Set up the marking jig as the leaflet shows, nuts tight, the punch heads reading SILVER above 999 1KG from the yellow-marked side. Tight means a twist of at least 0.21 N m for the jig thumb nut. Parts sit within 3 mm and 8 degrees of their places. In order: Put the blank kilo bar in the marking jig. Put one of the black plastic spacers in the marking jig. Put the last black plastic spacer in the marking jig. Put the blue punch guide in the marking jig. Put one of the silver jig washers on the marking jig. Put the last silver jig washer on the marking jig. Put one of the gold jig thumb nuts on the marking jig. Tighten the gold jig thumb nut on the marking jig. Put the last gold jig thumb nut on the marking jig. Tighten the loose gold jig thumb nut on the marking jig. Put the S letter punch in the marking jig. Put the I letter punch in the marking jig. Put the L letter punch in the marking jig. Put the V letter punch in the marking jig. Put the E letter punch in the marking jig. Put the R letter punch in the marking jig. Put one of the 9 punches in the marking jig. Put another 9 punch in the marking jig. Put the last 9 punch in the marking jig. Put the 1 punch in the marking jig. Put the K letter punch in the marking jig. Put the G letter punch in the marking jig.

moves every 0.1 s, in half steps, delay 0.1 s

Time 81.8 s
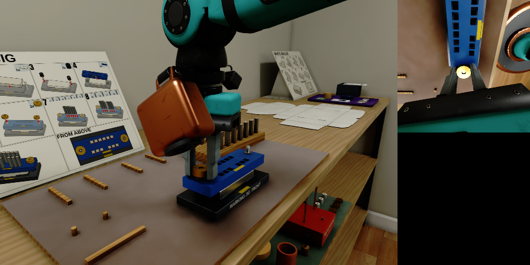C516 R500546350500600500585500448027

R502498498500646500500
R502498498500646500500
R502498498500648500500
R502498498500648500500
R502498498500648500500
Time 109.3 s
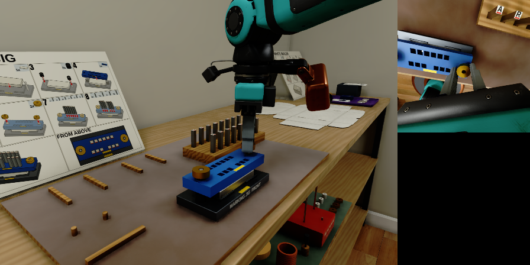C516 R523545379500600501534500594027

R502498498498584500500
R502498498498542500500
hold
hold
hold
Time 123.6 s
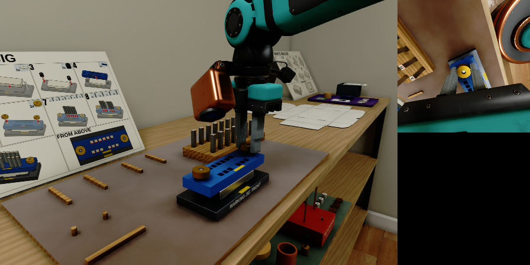C516 R523546379500600500553500415027

R500498498500650500500
R500498498500650500500
R500498498500648500500
R502498498500646500500
R502498498500646500500
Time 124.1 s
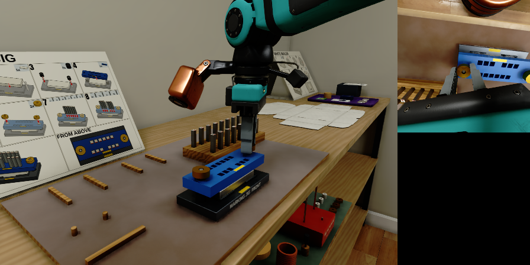C516 R523546379500600500456500410027

R502498500500648500500
R502498500500648500500
R502498500500648500500
R500498500500648500500
R502498500500646500500
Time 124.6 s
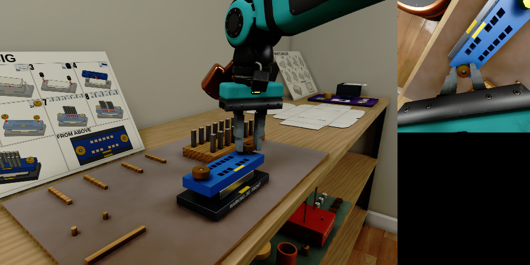C516 R523546379500600500401500489027

R502498500500646500500
R502498500500646498500
R502498500500648498500
R502498500500648498500
R502498498500648498500
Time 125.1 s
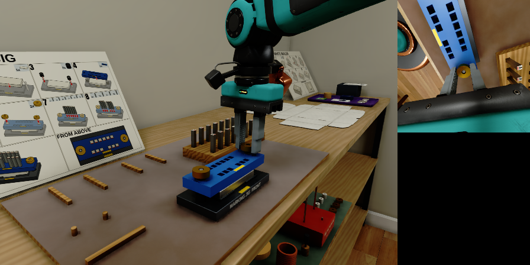C516 R523546379499600500437500578027

R502498498498648500500
R502498498498648500500
R502498498498648500500
R502498498498644500500
R502498498498610500500
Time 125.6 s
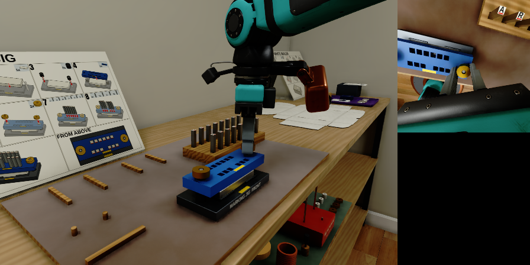C516 R523546379500600501532500595027

R502498498498566500500
hold
hold
R502498498500502500500
hold
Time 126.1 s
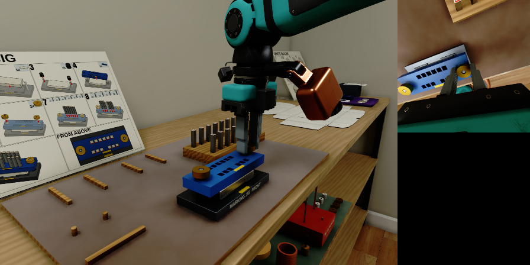C516 R523546379500600500573500568027

hold
hold
R502498498500500500510
R502498498500500500508
hold
hold
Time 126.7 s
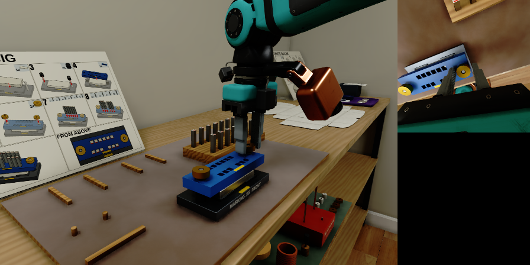C516 R524546379500600500574500568035

R500496498500482500500
R500496498500440500500
R500496498500398500500
R500498498500368500500
R500498498500358500500
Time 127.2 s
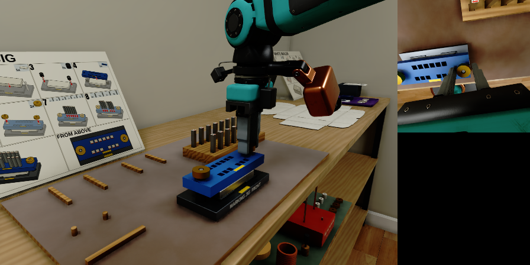C516 R524546379500600500548500588035

R500498498500354500500
R500498498502354500500
R500498498502352500500
R500498498502352500500
R502498498502352500500
